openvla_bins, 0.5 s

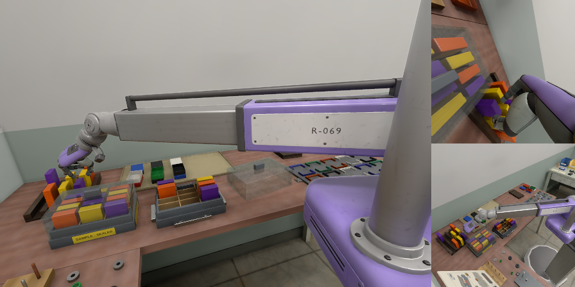R -465 106 697, -14 67 73, -93 16 -33, 14, tips 15 25 122, 15 70 123, 6 36 87, -8 32 78, -19 32 70. Base. Camera 441, -5 -94 -33

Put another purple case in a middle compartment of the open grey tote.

127 129 129 128 128 128 38 128 128 128 128 128 128 128 128 128 128 128 128 128 128 128 169 200 128
